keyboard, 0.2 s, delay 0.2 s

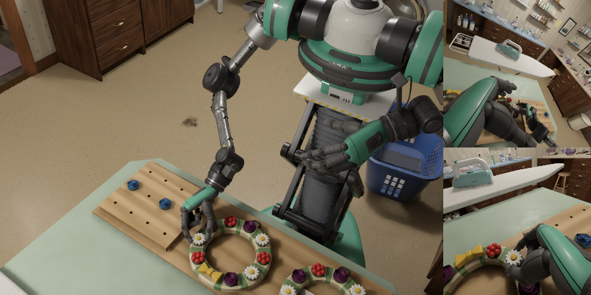R -53 975 686, 10 72 -68, -99 -1 -15, 16, tips 18 25 124, 15 67 125, 7 45 63, -10 43 56, -22 42 51. L 214 646 708, -74 44 51, 51 -12 85, 96, tips 15 12 123, 21 -106 124, 4 -106 125, -13 -107 122, -28 -104 102. Camera 1021, 1 69 73, 100 -1 0

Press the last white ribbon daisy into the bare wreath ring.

R> r3 thumb 1 -18 5 index -2 18 5
